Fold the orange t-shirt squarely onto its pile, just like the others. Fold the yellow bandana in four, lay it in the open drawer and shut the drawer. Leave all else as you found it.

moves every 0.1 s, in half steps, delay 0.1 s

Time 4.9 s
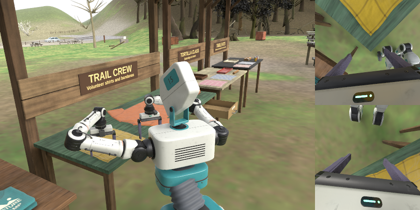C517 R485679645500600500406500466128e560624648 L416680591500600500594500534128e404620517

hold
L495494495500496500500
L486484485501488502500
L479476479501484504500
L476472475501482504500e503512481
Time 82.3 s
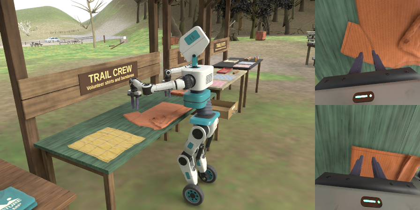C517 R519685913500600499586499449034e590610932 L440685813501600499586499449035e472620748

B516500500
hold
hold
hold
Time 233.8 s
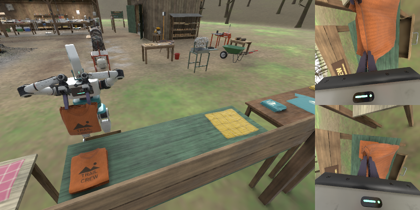C534 R322673481523574437475567569007e239643497 L362676495523574437475567570005e414633569

B552500500
B557500500
B559500500
L500500500 B557500500
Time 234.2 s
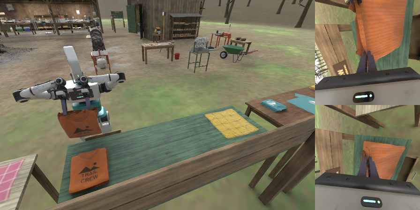C534 R330674458523574437474567570007e247643474 L370676473523574437475567570005e423633546

B551500500
B542500500
L499498504498498499500 B530500501
B516500501
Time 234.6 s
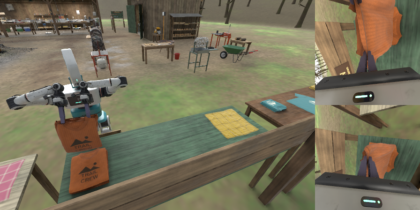C534 R338674438523574437474567570007e254643456 L378676452523574437475567570005e429633528

hold
R498498506498498499500
hold
R500500497
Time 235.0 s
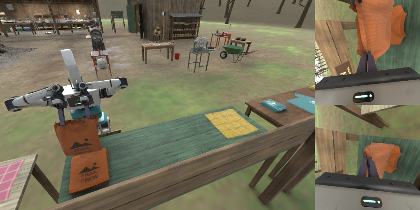C534 R339674437524574437474567569007e254643455 L378676451524574437475567569005e429633527

hold
hold
hold
hold
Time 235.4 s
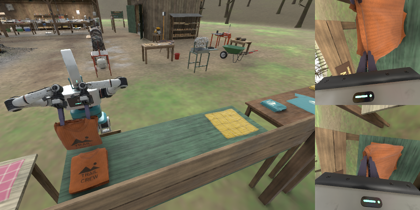C534 R339674436524574437474567569007e254643455 L378676451524574437474567569005e430633527

hold
hold
hold
hold
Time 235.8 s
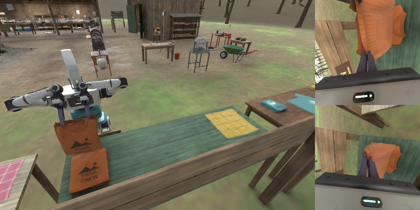C534 R339674436524574437474567569007e254643455 L378676451524574437474567569005e430633527

hold
hold
hold
hold
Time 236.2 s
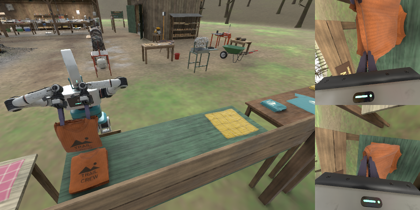C534 R339674436524574437474567569007e254643455 L378676451524574437474567569005e430633527

hold
hold
hold
hold
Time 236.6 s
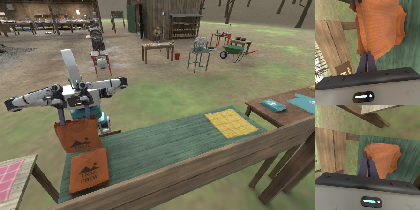C534 R339674436524574437474567569007e254643455 L378676451524574437474567569005e430633527

hold
hold
hold
hold
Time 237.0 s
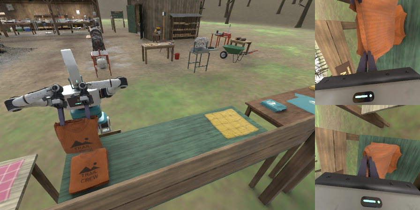C534 R339674436524574437474567569007e254643455 L378676451524574437474567569005e430633527

hold
hold
R501500498 L501500498
R502500494 L502500494
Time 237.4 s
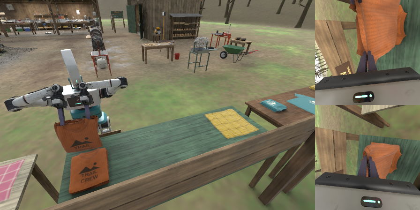C534 R339674436524574437474567569007e254643454 L378676451524574437474567569005e430633527

R505500486 L505500489
R509502482498500499500 L507502483498500499500
R511502475498498499500 L511502475498498499500
R512502469 L513502472498498499500
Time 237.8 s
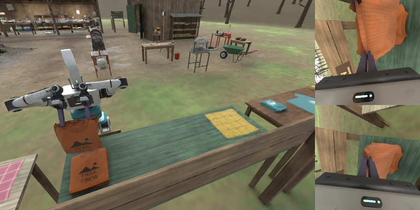C534 R340674433524574437474568569007e255644454 L380676448524574437474568569005e429634525

R516502462498498499500 L515502466
R519504457 L518504459498498499500
R522502449497498498500 L520504453497498498500
R524502443497498498500 L521504448497498498500
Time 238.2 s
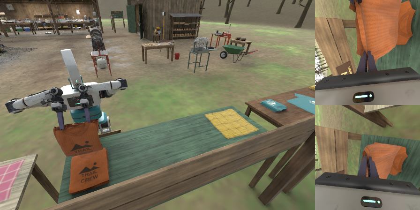C534 R344675424525573437473568568007e256647452 L383677439526573437473568568005e429636522

R527504440496496499500 L524502443496498499500e493508485
R528504438496496499500 L527502440496498499500e492506484
R528504438497498498500 L528504441497496498500
R527504436495498496500 L525506442497496498500
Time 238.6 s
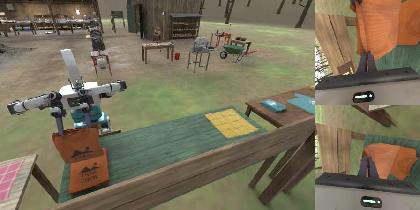C534 R350676410527572436472570566007e260650451 L389678427527572436472570566005e427638518

R527504436495496496500 L525504442494498498500
R527504436497496498500e522508497 L527504440494498498500
R528504438496498499500e526504499 L527504440496498499500
R528504438494498498500 L525504442497498498500
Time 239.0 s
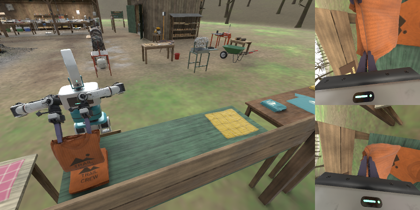C534 R356677396530570435471571564007e266652450 L395679413530570435472572564005e424642513

R529504437497496498500 L525502442497498498500
R527502436497496498500 L527502440497496498500
R527502440495498496500 L524504443496496499500e475510477
R526504445495498496500 L522504447494498498500e475508479
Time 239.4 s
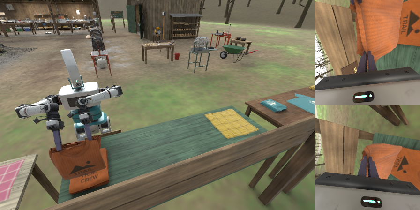C534 R362678382532568434470573561007e274655449 L400680400532569435470573562005e418645507

R522502449 L522502454
R522500454497498498500 L519502457497498498500
R518500461 L517500463
R514500468496498499500 L512500469497498498500
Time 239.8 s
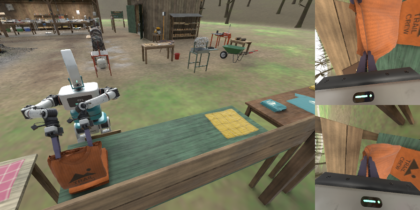C534 R367679371533567434470574560007e283657450 L405681390534567434470574560005e413648502

R512500474 L509500477
R510500480 L509500482
R507500488 L505500486
R503498492 L503500492
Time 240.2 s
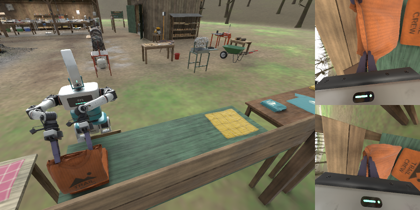C534 R370679365534566433470575558007e288657452 L407682385535566433470575559005e409650499

R501498496
hold
hold
hold
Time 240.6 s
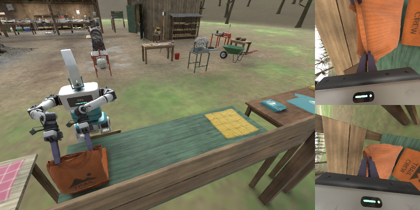C534 R370679365534566433470575558007e289657452 L407682384535566433470575559005e409650499

hold
hold
hold
R499498502
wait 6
R499504502 L499502504
R498508506 L498508509
